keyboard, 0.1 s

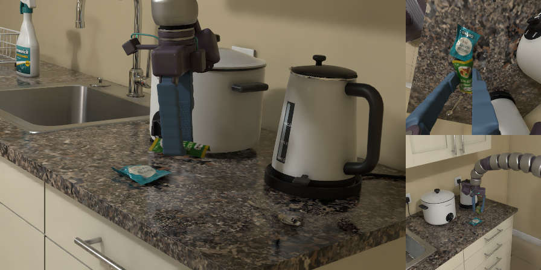R -19 311 1169, 10 99 4, 24 -6 97, 42. Camera 383, 1 24 97, 100 -6 0

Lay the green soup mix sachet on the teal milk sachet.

> a7 w3 e4 x1
